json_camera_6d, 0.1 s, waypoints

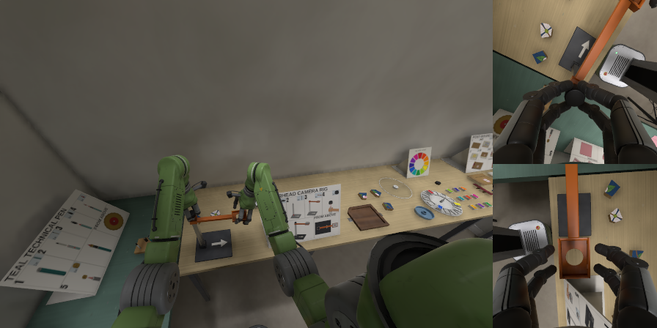R -30 226 741, -30 76 57, -14 -63 76, 60, tips 18 -38 147, 18 38 147, -18 39 147, -18 -39 146. L -228 205 684, 0 76 65, 60 52 -61, 5, tips 18 11 146, 18 -11 146, -18 -13 146, -18 12 146. Base. Camera 915, 0 -76 -64
{"right": {"position": [-0.030, 0.226, 0.741], "rotation": [-0.942, -0.148, -0.301, -0.144, -0.633, 0.761], "gripper": 0.060, "thumb": [0.018, -0.038, 0.147], "index": [0.018, 0.038, 0.147], "middle": [-0.018, 0.039, 0.147], "ring": [-0.018, -0.039, 0.146]}, "left": {"position": [-0.228, 0.205, 0.684], "rotation": [0.802, -0.388, 0.455, 0.598, 0.517, -0.613], "gripper": 0.005, "thumb": [0.018, 0.011, 0.146], "index": [0.018, -0.011, 0.146], "middle": [-0.018, -0.013, 0.146], "ring": [-0.018, 0.012, 0.146]}, "base": [0.000, 0.000, 0.000]}

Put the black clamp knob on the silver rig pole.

{"right": {"position": [-0.030, 0.231, 0.744], "rotation": [-0.942, -0.147, -0.301, -0.143, -0.635, 0.759], "gripper": 0.051, "thumb": [0.018, -0.033, 0.147], "index": [0.018, 0.033, 0.147], "middle": [-0.018, 0.034, 0.147], "ring": [-0.018, -0.034, 0.146]}, "left": {"position": [-0.228, 0.205, 0.684], "rotation": [0.802, -0.383, 0.458, 0.597, 0.517, -0.613], "gripper": 0.000, "thumb": [0.019, 0.004, 0.143], "index": [0.021, 0.000, 0.141], "middle": [-0.016, -0.003, 0.141], "ring": [-0.015, 0.002, 0.142]}, "base": [0.000, 0.000, 0.000]}
